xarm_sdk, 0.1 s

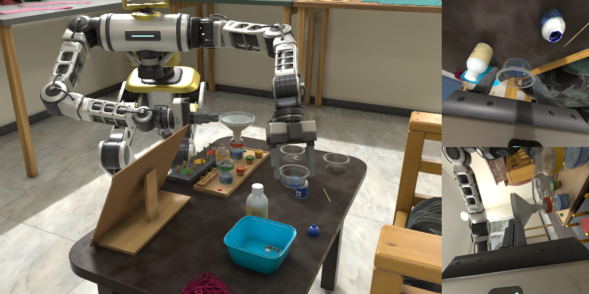R 349 254 140, -3 100 3, -2 3 -100, 0. L 638 464 105, 49 10 -87, -20 98 0, 72. Base. Camera 1608 360 586, -92 -7 -39, -7 100 -1
right.set_servo_cartesian([348.6, 253.7, 139.6, -88.4, 1.2, 1.9])
right.set_gripper_position(3)
left.set_servo_cartesian([638.0, 464.2, 104.6, -179.8, 30.0, -168.1])
left.set_gripper_position(556)
base.move(0.0, 0.0, 0.0)

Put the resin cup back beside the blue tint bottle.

right.set_servo_cartesian([348.6, 253.7, 140.0, -88.3, 1.2, 1.9])
right.set_gripper_position(2)
left.set_servo_cartesian([638.1, 463.3, 65.9, -179.8, 30.1, -168.3])
left.set_gripper_position(526)
